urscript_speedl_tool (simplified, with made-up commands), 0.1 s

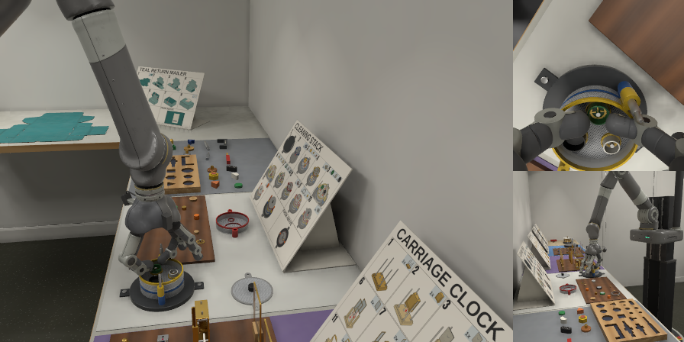R -216 561 789, 0 100 0, 68 0 73, 15, tips 0 -21 158, 30 98 175, 0 17 160, -30 97 176. Base. Camera 613, 1 38 92, 100 -2 0

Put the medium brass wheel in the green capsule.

speedl(in_tool([0.000, 0.001, -0.036, 0.00, 0.00, 0.00]), a=5)
rq_move(226)
set_thumb([0.000, 0.000, 0.000])
set_index([0.000, 0.031, -0.016])
set_middle([0.000, 0.000, 0.000])
set_ring([0.000, 0.025, -0.013])
set_base([0.000, 0.000, 0.00])
